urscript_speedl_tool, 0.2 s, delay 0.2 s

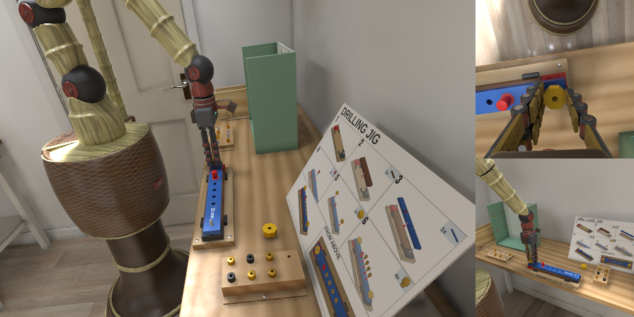R -127 410 789, -1 100 0, 8 0 100, 32. Base. Camera 488, -6 47 88, 99 12 0

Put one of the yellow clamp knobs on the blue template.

speedl(in_tool([0.002, 0.000, -0.001, 0.00, 0.00, 0.00]), a=5)
rq_move(173)
set_base([0.000, 0.000, 0.00])
